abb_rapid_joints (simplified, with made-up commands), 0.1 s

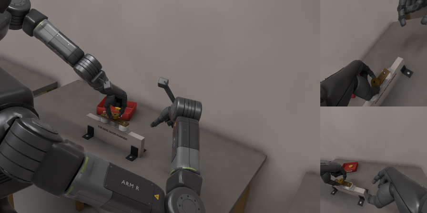R joints 53 39 -45 99 -107 58 -135, 524 -75 191, -15 65 -74, 98 21 0, 21, tips 15 22 125, 15 72 126, 6 44 74, -10 40 66, -21 39 60. L joints 111 33 -126 109 -123 50 -96, 505 120 129, -1 0 -100, -99 14 1, 11, tips 16 -29 124, 15 -65 125, 7 -45 63, -10 -42 56, -22 -42 51. Torso joints 339. Base. Camera -230 -751 787, 66 59 -47, 70 -70 10
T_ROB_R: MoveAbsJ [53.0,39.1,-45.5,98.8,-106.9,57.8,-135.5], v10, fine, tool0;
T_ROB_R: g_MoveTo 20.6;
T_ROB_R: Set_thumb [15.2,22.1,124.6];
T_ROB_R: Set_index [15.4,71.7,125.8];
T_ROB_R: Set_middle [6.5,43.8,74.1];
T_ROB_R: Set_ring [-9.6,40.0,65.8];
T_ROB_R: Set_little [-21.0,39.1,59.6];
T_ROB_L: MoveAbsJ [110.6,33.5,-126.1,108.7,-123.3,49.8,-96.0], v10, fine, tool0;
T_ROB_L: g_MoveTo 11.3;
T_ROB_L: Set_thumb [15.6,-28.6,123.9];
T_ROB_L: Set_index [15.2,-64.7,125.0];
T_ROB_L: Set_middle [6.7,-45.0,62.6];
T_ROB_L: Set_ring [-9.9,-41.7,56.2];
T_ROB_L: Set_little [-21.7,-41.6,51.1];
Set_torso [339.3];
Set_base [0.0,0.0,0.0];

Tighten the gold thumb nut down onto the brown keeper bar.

T_ROB_R: MoveAbsJ [52.9,39.2,-45.5,98.7,-106.9,57.6,-135.6], v20, fine, tool0;
T_ROB_R: g_MoveTo 20.7;
T_ROB_R: Set_thumb [15.3,21.9,124.6];
T_ROB_R: Set_index [15.4,71.8,125.8];
T_ROB_R: Set_middle [6.4,43.7,73.5];
T_ROB_R: Set_ring [-9.7,40.2,65.8];
T_ROB_R: Set_little [-21.6,39.1,59.1];
T_ROB_L: MoveAbsJ [109.3,37.4,-125.3,106.7,-118.5,39.3,-116.5], v200, fine, tool0;
T_ROB_L: g_MoveTo 10.2;
T_ROB_L: Set_thumb [14.7,-28.1,123.9];
T_ROB_L: Set_index [17.4,-64.8,125.1];
T_ROB_L: Set_middle [6.7,-44.3,63.2];
T_ROB_L: Set_ring [-9.9,-40.7,57.3];
T_ROB_L: Set_little [-21.3,-41.6,50.9];
Set_torso [340.5];
Set_base [-0.1,0.0,0.0];
